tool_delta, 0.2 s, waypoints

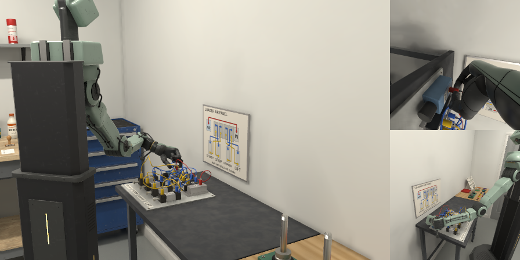R -97 593 1973, 51 55 -66, 79 1 62, 0, tips 21 43 127, 25 69 130, 8 54 76, -13 52 68. Base. Camera 651, 0 19 98, 100 0 0

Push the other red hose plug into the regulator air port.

R502498504501499499500t505519490i503481488m500500499r500500500 B500500500
